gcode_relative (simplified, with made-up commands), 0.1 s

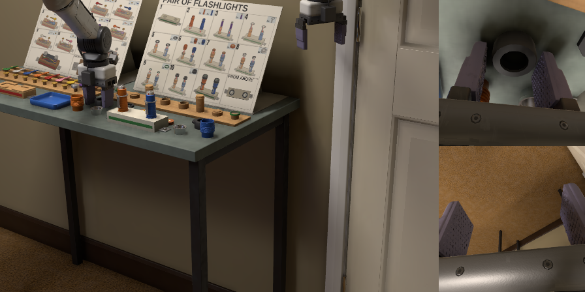R 103 -250 207, 0 -3 -100, 4 -100 3, 94. L 413 270 17, 0 0 -100, -74 -67 0, 49. Base. Camera -1505 541 609, 89 -29 -36, -31 -95 -1

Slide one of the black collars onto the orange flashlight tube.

T2 G91 G1 X-0.6 Y-0.9 Z8.0
